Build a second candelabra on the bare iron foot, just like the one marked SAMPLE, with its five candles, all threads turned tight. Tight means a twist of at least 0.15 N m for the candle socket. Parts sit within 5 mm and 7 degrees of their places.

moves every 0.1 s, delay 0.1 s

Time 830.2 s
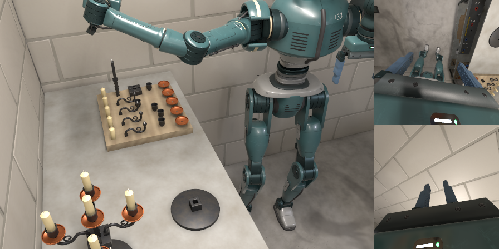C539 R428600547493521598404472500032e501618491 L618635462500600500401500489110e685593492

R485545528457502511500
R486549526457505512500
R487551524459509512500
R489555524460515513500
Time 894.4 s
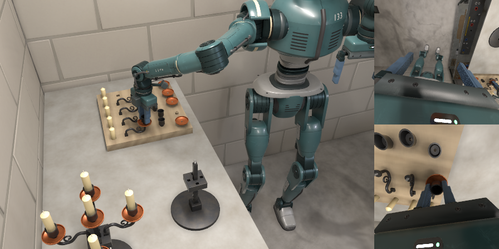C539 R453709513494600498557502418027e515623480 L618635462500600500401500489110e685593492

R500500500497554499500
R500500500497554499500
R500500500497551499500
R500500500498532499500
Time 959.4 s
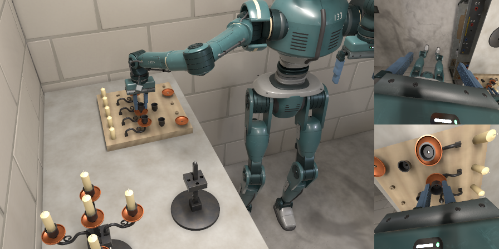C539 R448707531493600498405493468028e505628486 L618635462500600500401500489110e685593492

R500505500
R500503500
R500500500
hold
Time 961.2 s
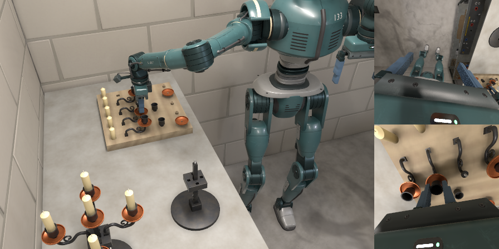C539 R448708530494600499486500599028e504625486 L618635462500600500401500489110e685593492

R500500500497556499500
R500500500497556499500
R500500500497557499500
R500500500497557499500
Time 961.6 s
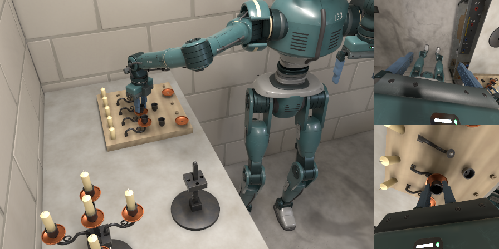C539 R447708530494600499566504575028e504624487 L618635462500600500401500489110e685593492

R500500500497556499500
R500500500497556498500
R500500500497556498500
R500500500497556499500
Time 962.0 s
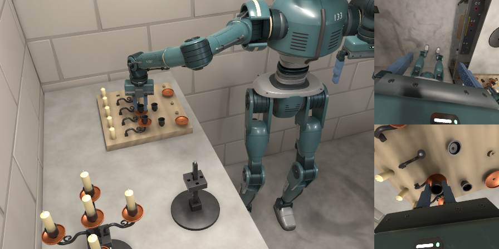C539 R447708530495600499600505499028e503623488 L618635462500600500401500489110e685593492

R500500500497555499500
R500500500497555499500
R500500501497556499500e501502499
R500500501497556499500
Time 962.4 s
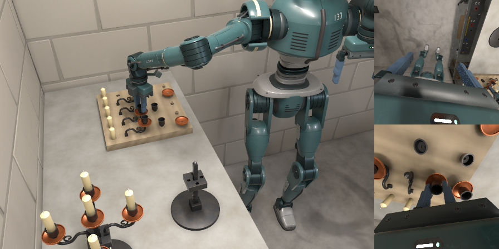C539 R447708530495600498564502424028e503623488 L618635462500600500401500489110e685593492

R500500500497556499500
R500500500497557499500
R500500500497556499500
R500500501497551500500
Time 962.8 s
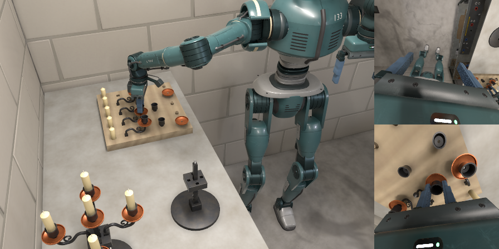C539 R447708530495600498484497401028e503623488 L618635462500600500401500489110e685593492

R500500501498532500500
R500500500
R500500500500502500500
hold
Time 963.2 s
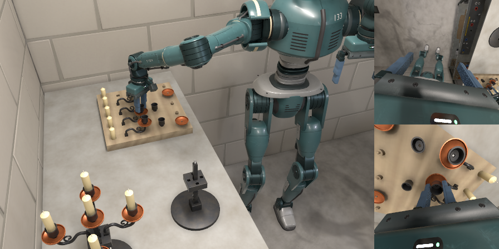C539 R447708531494600498447495415028e503622488 L618635462500600500401500489110e685593492

hold
R500500500502477500510
R501501500504454500509
R501501500504446501500
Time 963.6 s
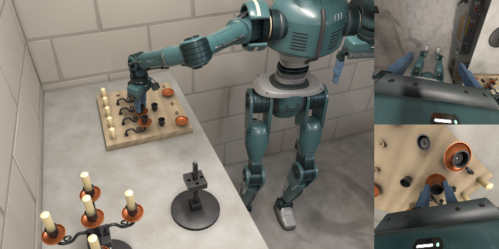C539 R447708531494600498469497405036e503622488 L618635462500600500401500489110e685593492

R500500500503446501500
R500500500503447501500
R500500500503446501500
R500500500503446500500e502503498
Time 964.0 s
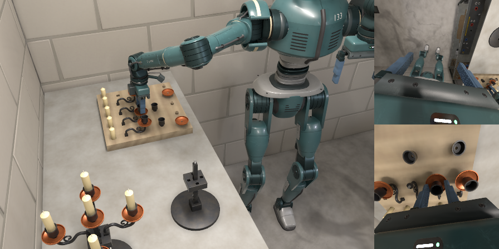C539 R448709531494600499548502413037e503623488 L618635462500600500401500489110e685593492

R500500500503445500500
R500500500503446501500
R500500500503447501500
R500500499503446501500
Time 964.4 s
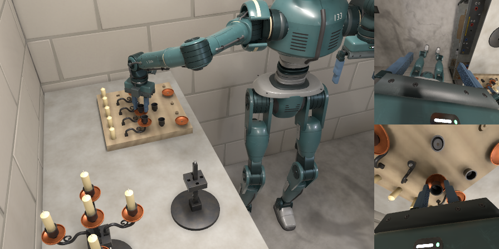C539 R448709531494600499597505477037e503624488 L618635462500600500401500489110e685593492

R500500499503445501500
R500500500503446501500
R500500500503446501500e502505498
R500500500503446501500
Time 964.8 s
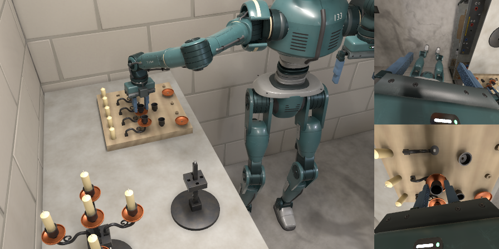C539 R447709530494600499583506556037e504624487 L618635462500600500401500489110e685593492

R500500500503446501500
R500500500503446501500
R500500501503445501500
R500500501503446500500
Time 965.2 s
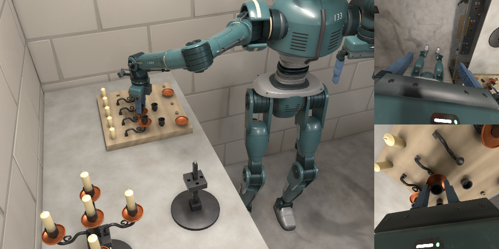C539 R448709530494600499514502599037e504625487 L618635462500600500401500489110e685593492

R500500500503447500500
R500500500503446501500
R500500500503446501500
R500500500503446501500
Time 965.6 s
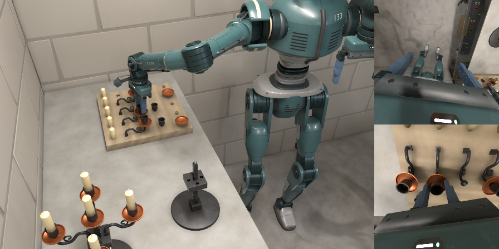C539 R448709531494600499436497577037e504626487 L618635462500600500401500489110e685593492

R500500500503447501500
R500500500503446501500
R500500500503446500500e501505498
R500500500503446500500
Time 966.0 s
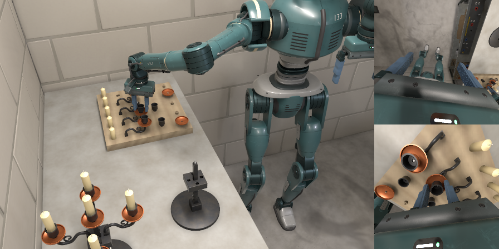C539 R448709530494600499400494505037e505627486 L618635462500600500401500489110e685593492

R500500500502449501500
R500500500501469500500
R500500500501490500500
hold
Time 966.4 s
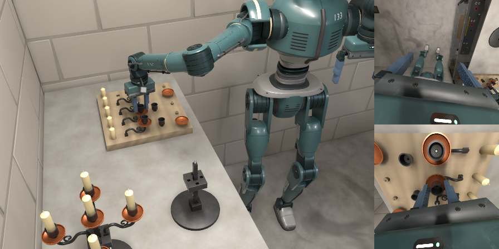C539 R448709530495600499414495449037e505629486 L618635462500600500401500489110e685593492

hold
R500500500500500500463
hold
hold
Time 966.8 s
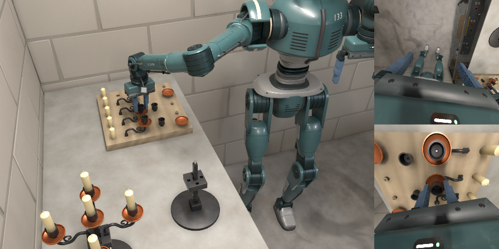C539 R448709530494600499414494449030e505629486 L618635462500600500401500489110e685593492

hold
R500500500499513500500
R500500500498535500500
R500499500497549500500
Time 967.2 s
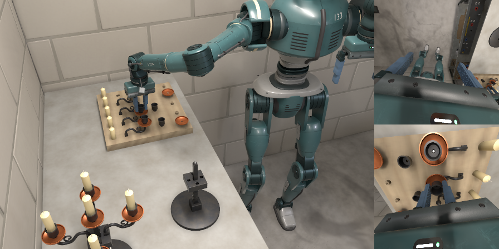C539 R447709530494600499407494463028e505629486 L618635462500600500401500489110e685593492

R500499500497553500500
R500499501497554499500
R500500501497554499500
R500500500497554500500
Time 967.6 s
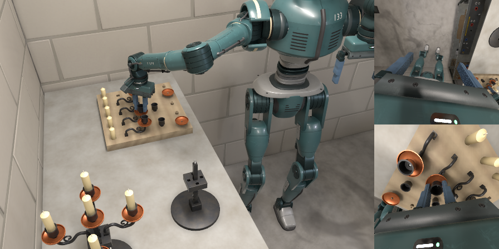C539 R447709531494600499409495541028e504627486 L618635462500600500401500489110e685593492

R500500500497555500500
R500500500497553499500
R500500500497554499500
R500500500497554499500
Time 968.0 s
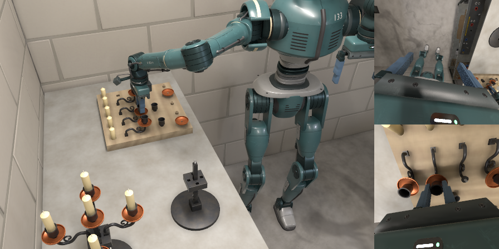C539 R447709531494600499469499595028e504625487 L618635462500600500401500489110e685593492

R500500500497554499500
R500500500497553499500
R500500500497554499500e500501500
R500500500497555499500
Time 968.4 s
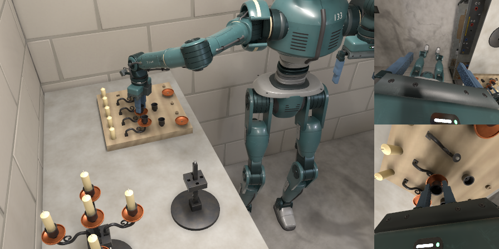C539 R447709530494600498549505587028e503624487 L618635462500600500401500489110e685593492

R500500500497553499500
R500500500497553499500
R500500500497554499500
R500500500497554498500
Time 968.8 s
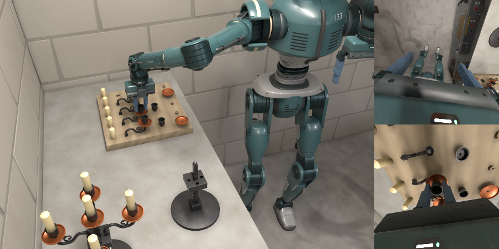C539 R447709530493600498597507523028e504624487 L618635462500600500401500489110e685593492

R500500500497554498500
R500500500497554499500
R500500500497554499500
R500500500497554499500
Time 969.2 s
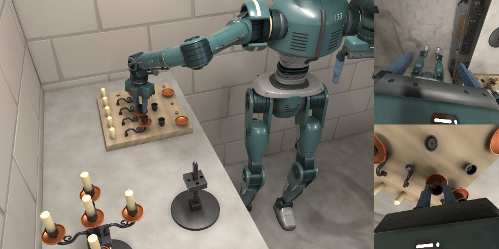C539 R447709530494600499583504444028e503623488 L618635462500600500401500489110e685593492

R500500500497554499500
R500500500497555499500
R500500500497553499500
R500500500497554500500
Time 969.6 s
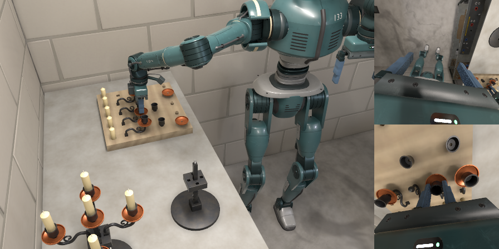C539 R447709530494600499514500401028e503622488 L618635462500600500401500489110e685593492

R500500500497554500500
R500500500497542499500
R500500500498519500500
hold
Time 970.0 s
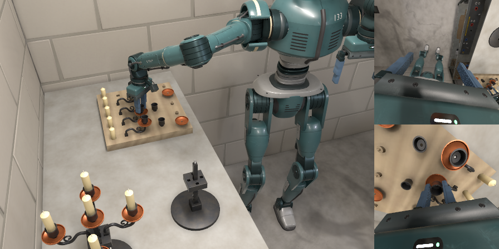C539 R447709530494600499449496414028e503622488 L618635462500600500401500489110e685593492

hold
R500499500502477500510
R499499501503454500509e502504498
R499500500503446500500
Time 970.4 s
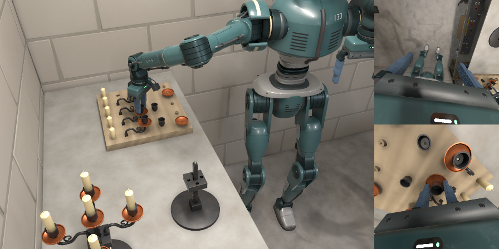C539 R447708531494600499470497405037e503622488 L618635462500600500401500489110e685593492

R500500500503446500500
R500500500503446501500
R500500500503446501500
R500500500503446501500
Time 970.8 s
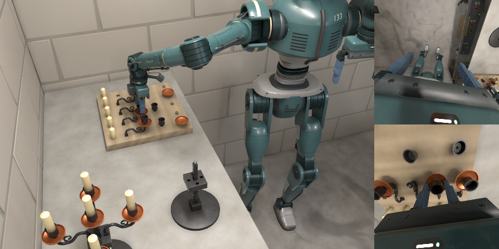C539 R447708531494600499550502414037e503623488 L618635462500600500401500489110e685594492

R500500500503447501500
R500500500503446501500
R500500500503446500500
R500500500503447500500e502504498
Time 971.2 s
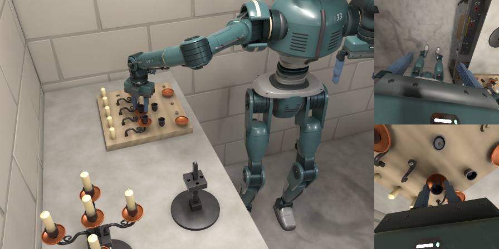C539 R447708531494600499598506479037e503623488 L618635462500600500401500489110e685594492

R500500500503446501500
R501500500503446501500
R501500500503446501500
R500500500503446501500
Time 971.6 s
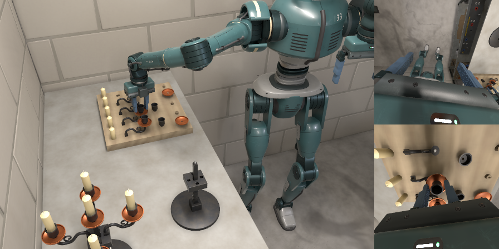C539 R447708531494600499582505557037e503624487 L618635462500600500401500489110e685594492

R500500500503446501500
R500500500503445500500
R500500500503446500500
R499500500503447501500
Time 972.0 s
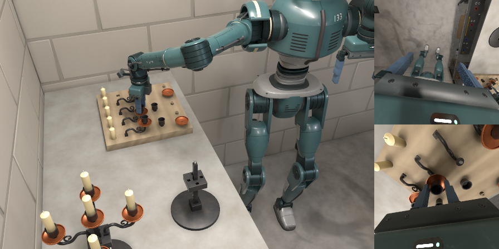C539 R447708531495600499513502599037e504624487 L618635462500600500401500489110e685594492

R500500500503446501500e502503498
R500500500503446501500
R500500500503447501500
R500500500503446500500
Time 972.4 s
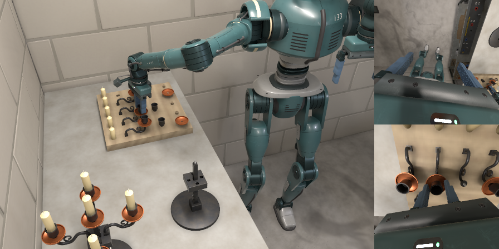C539 R447708530494600499436497577037e504625487 L618635462500600500401500489110e685593492

R500500500503446500500
R500500501503446501500e502504498
R500500500502446501500
R500500500503446500500
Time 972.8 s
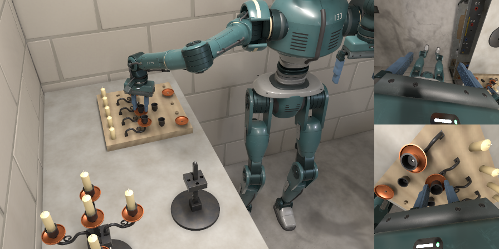C539 R447708531494600499400494505037e504626487 L618635462500600500401500489110e685593492

R500500500503450500500
R500500500502469500500
R500500500500489500500
hold
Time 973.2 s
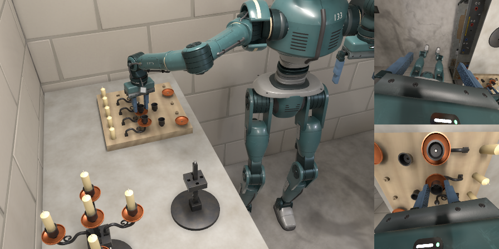C539 R447708531495600499414495449037e504627486 L618635462500600500401500489110e685593492

hold
R500500500500501500463
hold
hold
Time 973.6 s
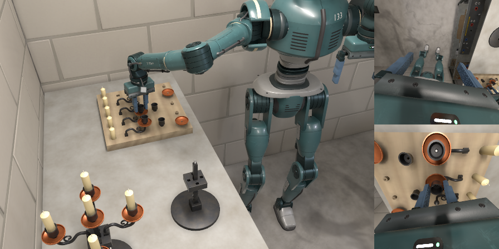C539 R447708531495600499414495449029e504627487 L618635462500600500401500489110e685593492

hold
R500500500500504500500
R500501500499523500500
R500501500498544500500
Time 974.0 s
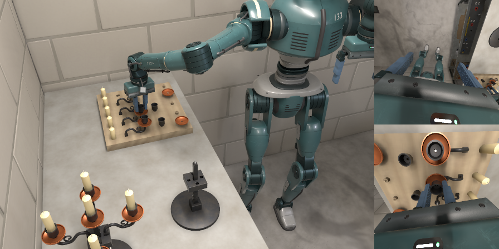C539 R447708531495600499411495455028e504627487 L618635462500600500401500489110e685593492

R500501500497553500500
R500501500497554500500
R499501500497554500500
R499501500497554500500
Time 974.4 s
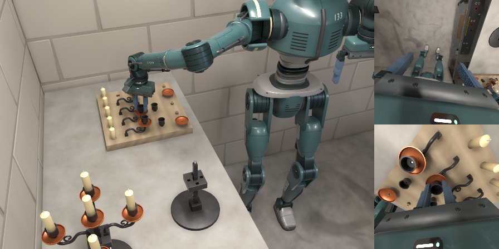C539 R448709530494600499405495532028e504626487 L618635462500600500401500489110e685593492

R499501500497554500500
R499501500497553500500
R499501500497554500500
R499501500497555499500
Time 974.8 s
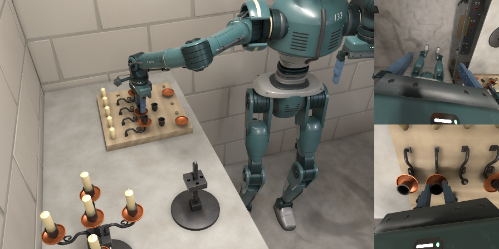C539 R448709530494600499460499592028e504624487 L618635462500600500401500489110e685593492

R499501500497554499500
R499501500497554499500
R499501500497553499500
R499501500497553499500
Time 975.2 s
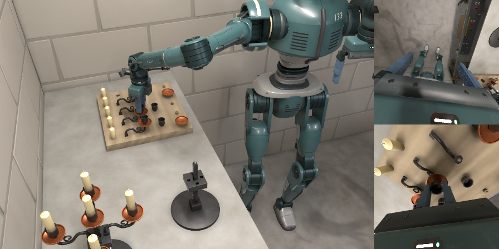C539 R447709530494600498541504591028e503623488 L618635462500600500401500489110e685593492

R500501500497554499500
R500501500497554499500
R500501500497554499500
R500501500497554499500e501502499
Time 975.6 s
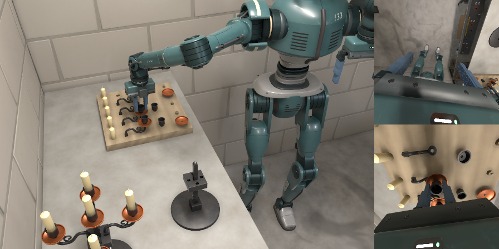C539 R447709530493600498595507532028e503622488 L618635462500600500401500489110e685593492

R500501500497554499500
R500501500497554499500
R500501500497554499500
R500501500496553499500
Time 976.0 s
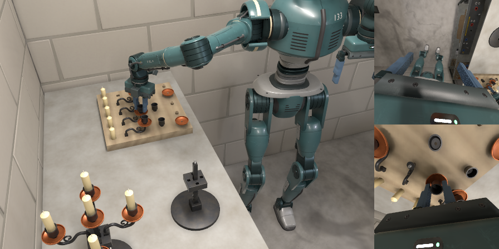C539 R447709530493600499587506452028e503622488 L618635462500600500401500489110e685593492

R500501500496554499500
R500501500496554499500
R500501500496553499500
R500501500496554499500
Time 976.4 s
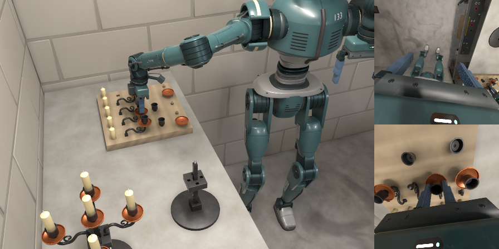C539 R447709531493600499524501403028e503622488 L618635462500600500401500489110e685593492

R501501500496555499500
R501501499497550499500
R500501499498531499500
hold
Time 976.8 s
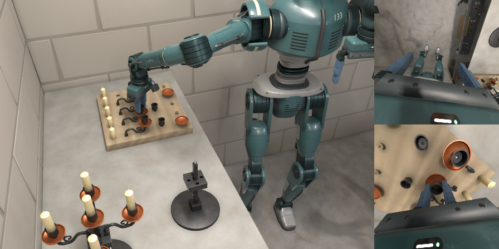C539 R447709531494600499451496413028e503621488 L618635462500600500401500489110e685593492

R500501500
hold
R500501500500496500510
R500501500501476500509e501503499
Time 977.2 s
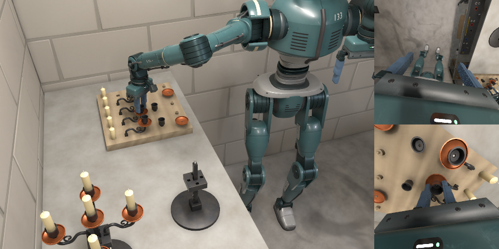C539 R447709531494600499448496415029e503621488 L618635462500600500401500489110e685593492

R500501500502454501500
R500500500503445501500
R500500500503444501500
R500500500503443501500
